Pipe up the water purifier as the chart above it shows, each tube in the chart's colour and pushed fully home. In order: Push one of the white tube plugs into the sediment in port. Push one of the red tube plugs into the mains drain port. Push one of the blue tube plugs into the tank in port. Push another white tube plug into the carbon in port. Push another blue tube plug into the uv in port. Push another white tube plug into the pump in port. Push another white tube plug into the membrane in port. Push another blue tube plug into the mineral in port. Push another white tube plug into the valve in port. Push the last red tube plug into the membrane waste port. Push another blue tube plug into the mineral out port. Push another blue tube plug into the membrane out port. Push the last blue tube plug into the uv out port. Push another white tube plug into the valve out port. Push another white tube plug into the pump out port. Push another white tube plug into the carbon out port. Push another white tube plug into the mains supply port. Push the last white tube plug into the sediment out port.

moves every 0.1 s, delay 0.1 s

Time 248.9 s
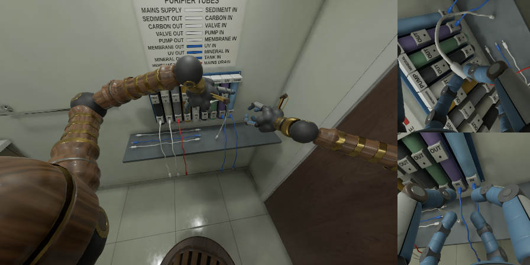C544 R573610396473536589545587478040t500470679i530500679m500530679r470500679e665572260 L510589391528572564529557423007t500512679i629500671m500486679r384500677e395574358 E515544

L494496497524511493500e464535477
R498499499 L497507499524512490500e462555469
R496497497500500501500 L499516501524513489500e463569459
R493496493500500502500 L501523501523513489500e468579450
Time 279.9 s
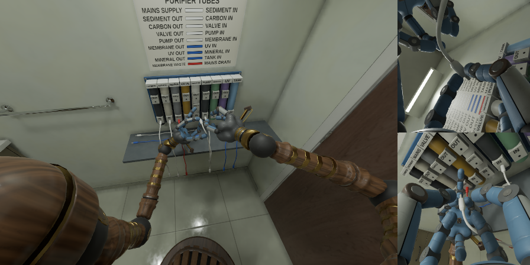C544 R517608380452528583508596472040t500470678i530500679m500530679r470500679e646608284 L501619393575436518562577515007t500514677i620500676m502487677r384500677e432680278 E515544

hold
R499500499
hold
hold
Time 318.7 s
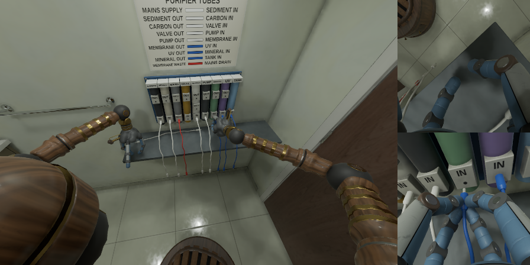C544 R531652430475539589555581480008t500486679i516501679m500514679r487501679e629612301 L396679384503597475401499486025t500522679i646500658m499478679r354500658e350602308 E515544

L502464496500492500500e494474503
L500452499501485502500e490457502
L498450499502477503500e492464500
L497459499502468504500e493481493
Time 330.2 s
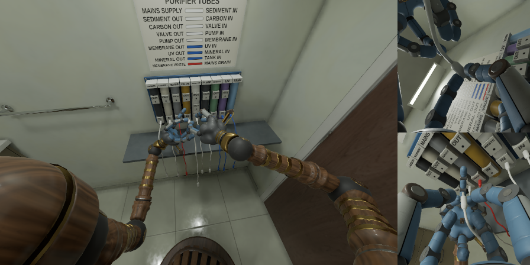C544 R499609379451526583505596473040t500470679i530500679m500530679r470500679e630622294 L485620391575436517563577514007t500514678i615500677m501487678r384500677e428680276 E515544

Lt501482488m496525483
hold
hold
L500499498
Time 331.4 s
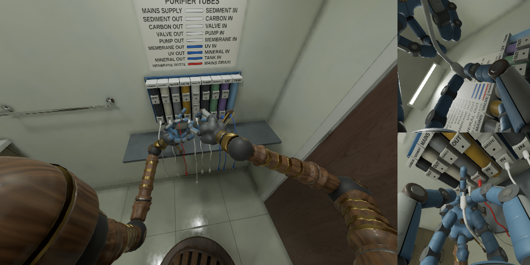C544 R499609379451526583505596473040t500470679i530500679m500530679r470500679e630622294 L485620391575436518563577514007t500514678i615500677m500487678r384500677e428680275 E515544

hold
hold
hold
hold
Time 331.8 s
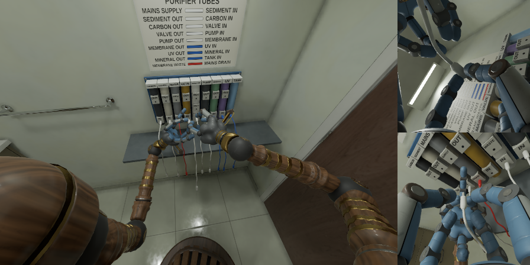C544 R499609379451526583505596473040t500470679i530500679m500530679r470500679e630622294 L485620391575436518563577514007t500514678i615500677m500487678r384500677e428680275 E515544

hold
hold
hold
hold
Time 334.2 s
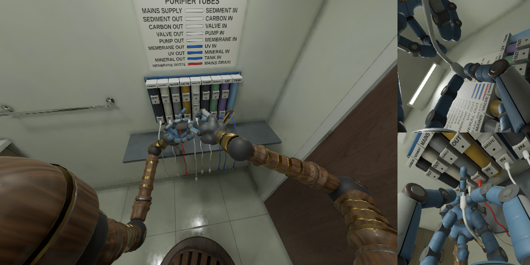C544 R499609379451526583505596473040t500470679i530500679m500530679r470500679e630622294 L485620391575436518563577514007t500514678i615500677m500487678r384500677e428680275 E515544

hold
hold
hold
hold
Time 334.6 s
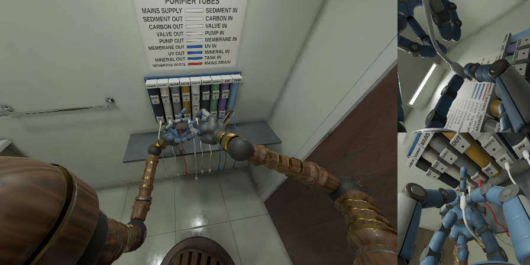C544 R499609379451526583505596473040t500470679i530500679m500530679r470500679e630622294 L485620391575436518563577514007t500514678i615500677m500487678r384500677e428680275 E515544

hold
hold
hold
hold
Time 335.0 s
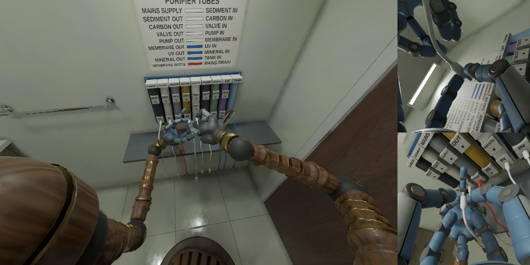C544 R499609379451526583505596473040t500470679i530500679m500530679r470500679e630622294 L485620391575436518563577514007t500514678i615500677m500487678r384500677e428680275 E515544

hold
hold
hold
R495503501501501500500
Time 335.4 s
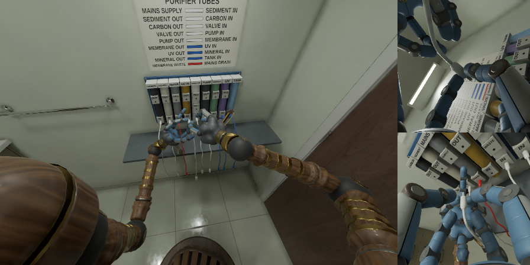C544 R499609379451526583505596473040t500470679i530500679m500530679r470500679e630622294 L485620391575436518563577514007t500514678i615500677m500487678r384500677e428680275 E515544

R490507503t500502500i498500500m500497500r503500500
R485511504502501501500i498500499m500497499r503500499
R483513506502502501500t500505498i493500497m500492497r508500497
R484512506t500501500i500500501m500499500r501500500
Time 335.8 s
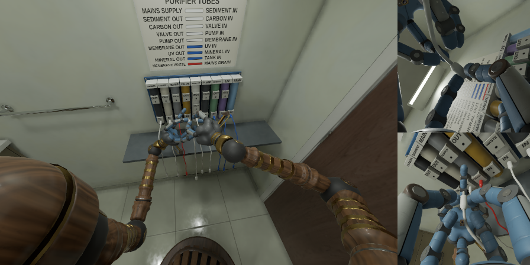C544 R495613381452524584504597475036t500472679i528500678m500527678r473500678e625626295 L485620391575436518563577514007t500514678i615500677m500487678r384500677e428680275 E515544

R486510505t500502499i497500499m500496499r504500499
R490507503t500500501i501500501m500501501r499500501 L500499498
R494504502i499500500m500499500r501500500
R497501500t500503499i495500498m500495498r505500498
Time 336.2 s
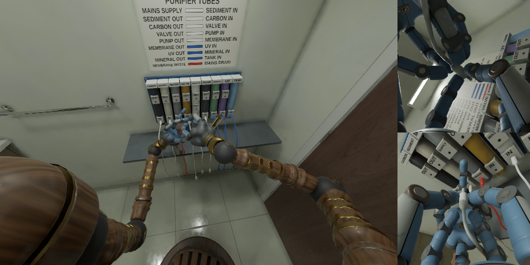C544 R489618384453524585504597475031t500474678i526500678m500524678r476500678e619630298 L485620391575436518563577514007t500514678i615500677m500487678r384500677e428680275 E515544

Rt500503500i497500501m500497501r503500501
Rt500504500
Rt500503501i498500502m500499502r502500502
Rt500504500i496500500m500496500r504500500
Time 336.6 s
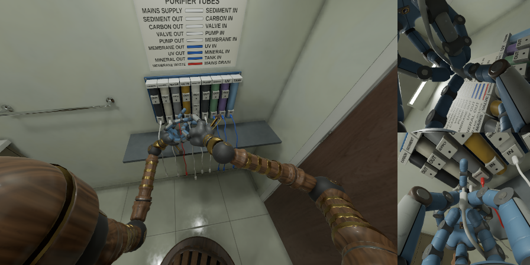C544 R488618384453523585504597475025t500478678i523500679m500522679r479500679e618630298 L485620391575436518563577514007t500514678i615500677m500487678r384500677e428680275 E515544

R500499499t500504501i495500500m500495500r505500500
Rt500504501i494500500m500495500r506500500
Rt500505500i495500500m500495500r505500500
Rt500506500i494500500m500495500r506500500
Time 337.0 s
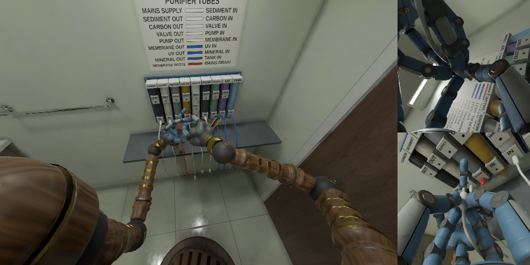C544 R488618384453523585504597475015t500482679i518500679m500517679r484500679e618630298 L485620391575436518563577514007t500514678i615500677m500487678r384500677e428680275 E515544

Rt500501499i499500499m500494499r501500499
Rt500504498i495500497m500496498r505500497
Rt500509496i488500494m500490494r512500494
Rt500513494i483500492m500485491r517500491
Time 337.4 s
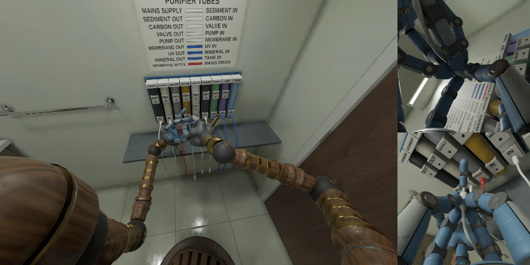C544 R488618384453523585504597475011t500484680i516500679m500514679r485500679e618630298 L485620391575436517563577514007t500514678i615500677m499487678r384500677e428680275 E515544

Rt500513493i482500491m500483491r518500490
hold
hold
hold
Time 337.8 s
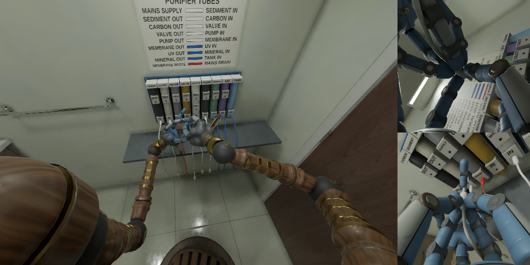C544 R488618384453523585504597475009t500485680i515501680m500514679r486500679e618630298 L485620391575436518563577514007t500514678i615500677m499487678r384500677e428680275 E515544

hold
Ri482499490m500483490r518500490 L501499499501500500500t501484490m499523485
Rt500518489i474499483m500475483r527500483 Lt500492496m499511494
Rt500522486i470500479m500471479r531500479 Lt500501500m499500500
Rm500471479 Lm500499500
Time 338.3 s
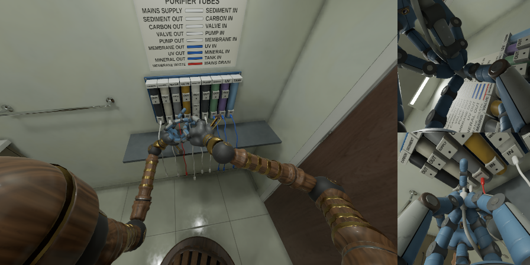C544 R488618384453523585504597475008t500485679i515500680m500513679r487500679e618630298 L485620391575436517563577515008t500514678i615500677m500487678r384500677e428680276 E515544

Lt500501499m500499499
Rm500471480 Lt500502499m500498499
Lt500504500i502500499m500496500r498500499
L500499498t500506501i516500492m500493501r484500491
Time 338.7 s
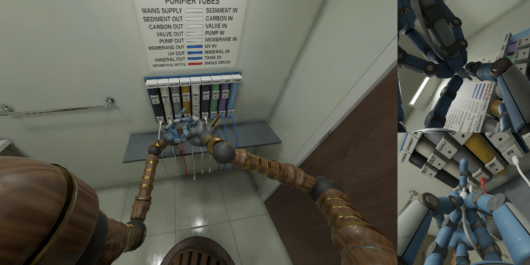C544 R488618384453523585504597476008t500486679i515501679m500513679r487500679e618630298 L485620391575436517563577515013t500517678i615500677m500484678r384500677e428680276 E515544

Lt500504501i521500489r478500487
Li517500490m500497501r479500486
Li515500489r486500489
Li511500491r491500493
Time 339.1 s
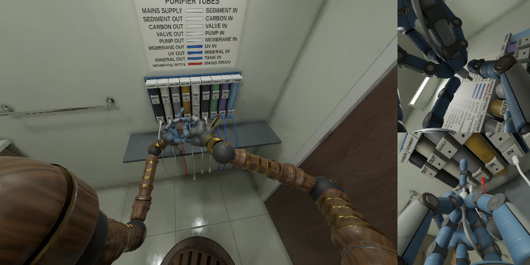C544 R488618384453523585504597475008t500486679i515501679m500513679r487500679e618630298 L484620391575436517563577515024t500522679i634500667m500478679r364500665e428680275 E515544

hold
L499500498i504500497r498500498
L497502498
L490506496r499500499
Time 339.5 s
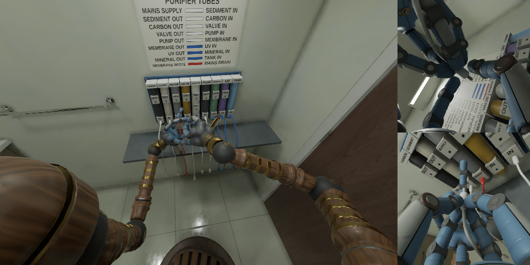C544 R488618384453523585504597475008t500486679i515501679m500513679r487500679e618630298 L484620391575436517563577515024t500522679i645500658m500478679r355500659e428680275 E515544

L481509493
R500501500500500499500 L469509491498500502500
R500503503501500498500 L459507490496500504500
R499509508501501495500 L454505489491499509500
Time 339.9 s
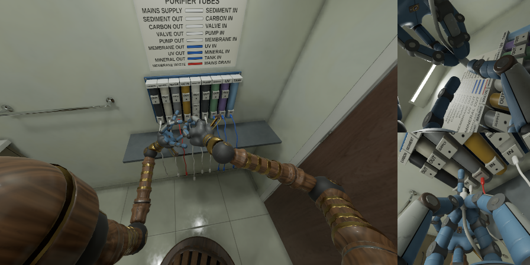C544 R488618384453524585504597475008t500486679i515501679m500513679r487500679e618630299 L475624389575437518562577514024t500522679i646500658m500478679r354500657e430681272 E515544

R498515514501501491500 L453502489486499515500
R497522520501501487500e492486516 L456499491482499520500
R496528524501501484500e488484519 L459499493479498524500e473496504
R496530527501501483500 L460499494477498525500e463493508
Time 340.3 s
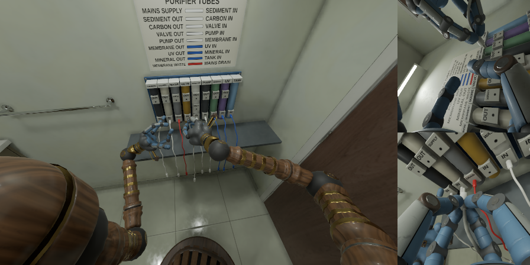C544 R488625391457528586517596477008t500486679i515501679m500513679r487500679e616626303 L456626386586459531544590497024t500522679i646500658m500478679r354500657e429681269 E515544

R496531528502502482500 L461498494476498524500
R496530528502502483500 L462498494477497524500
R496527527501501485500 L464499494478498524500
R497523526501501487500 L464499494478498523500
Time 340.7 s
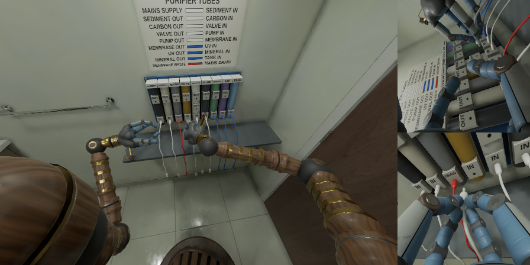C544 R486640404468536588541589479008t500486679i515501679m500513679r487500679e608618313 L438628384591507541509593464024t500522679i646500658m500478679r354500657e409676273 E515544

R497519526501501490500 L463500495478497523500
R497514524500501494500 L461504495479494522500e442463512
R497509522 L456510495480490520500e453467505
R498505517500500499500 L450516495482487518500
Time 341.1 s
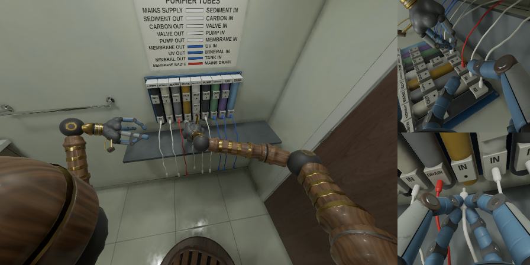C544 R485649417475540588554581479008t500486679i515501679m500513679r487500679e600614319 L420631382578551536482574435024t500522679i646500658m500478679r354500657e382662279 E515544

R499502510 L446521495484483516500
R500500505 L444525495485481515500
L443526495486480515500e482486491
L445526496486481515500
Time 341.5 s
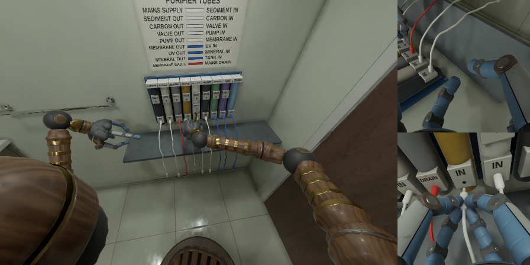C544 R484651423475540588555581479008t500486679i515501679m500513679r487500679e597613320 L395641381553577535486549414024t500522679i646500658m500478679r354500657e371654277 E515544

L449524496487482514500
L459520497490485512500
L472513497493490509500
L486507498496495505500
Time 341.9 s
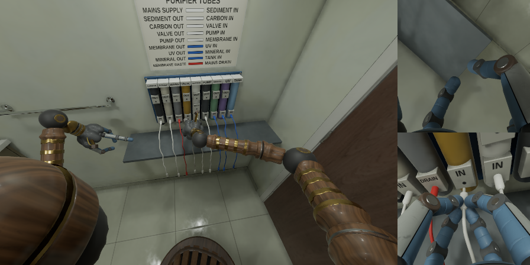C544 R484651423475540588555581479008t500486679i515501679m500513679r487500679e598613320 L372653379528591530503531405024t500522679i646500658m500478679r354500657e365649274 E515544

L496503499499498502500
hold
L501499499500500501500
hold
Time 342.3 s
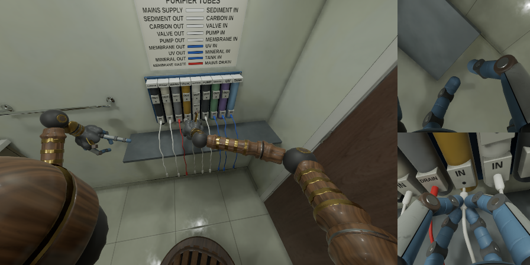C544 R484651423475540588555581479008t500486679i515501679m500513679r487500679e598613320 L367655379522593528506527404024t500522679i646500658m500478679r354500657e364648274 E515544

hold
hold
hold
hold
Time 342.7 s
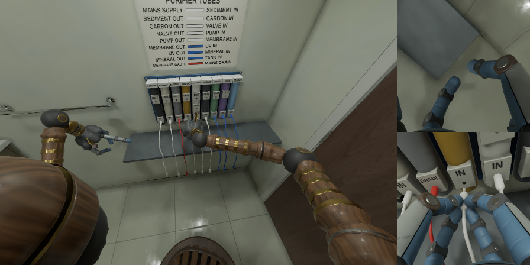C544 R484651423475540588555581479008t500486679i515501679m500513679r487500679e598613320 L367655379521594528506527404024t500522679i646500658m500478679r354500657e364648274 E515544

hold
hold
R500499501
R500499503
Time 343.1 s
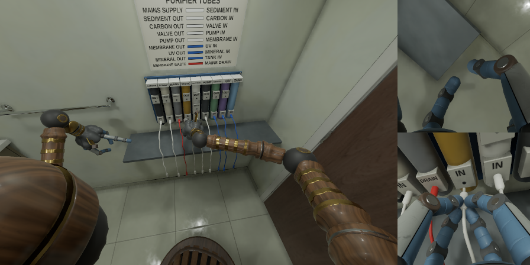C544 R484651423475540588555581479008t500486679i515501679m500513679r487500679e598613320 L367655379522594528506527404024t500522679i646500658m500478679r354500657e364648274 E515544

R500499505
R500499506501500500500
R500498507
R500498506
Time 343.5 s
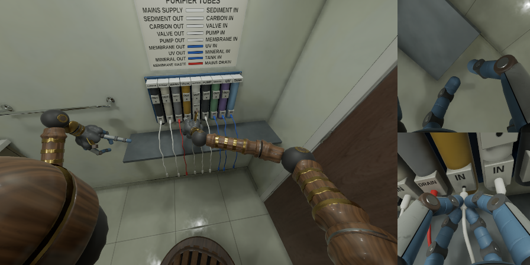C544 R484651426476540588555581479008t500486679i515501679m500513679r487500679e596612321 L367655379522594528506527404024t500522679i646500658m500478679r354500657e364648274 E515544

R500499504
R500499502
R501499502
hold
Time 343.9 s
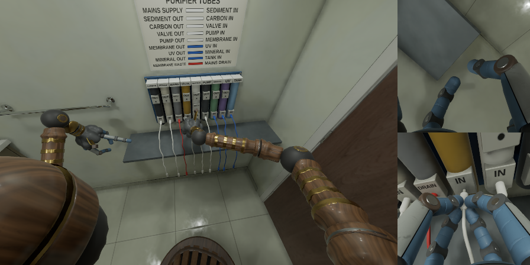C544 R483651428475540588555581479008t500486679i514501679m500513679r487500679e595612322 L367655379522594528506527404024t500522679i646500658m500478679r354500657e364648275 E515544

hold
R500499506
R500499510
R499499513 L501499499
